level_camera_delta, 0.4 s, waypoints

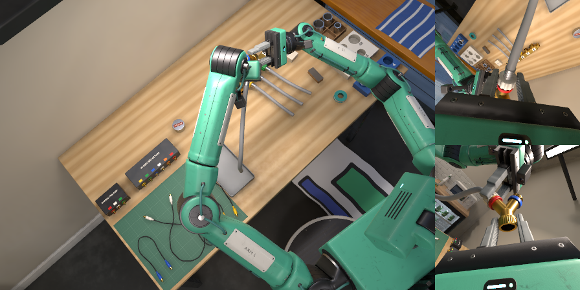R 1 995 654, -75 -34 -57, -4 -83 56, 33. L -17 987 583, 20 93 32, -98 16 14, 33. Camera 2332, -10 93 36, 99 11 0

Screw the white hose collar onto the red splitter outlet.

R500499500500501500467 L499499500512496589491
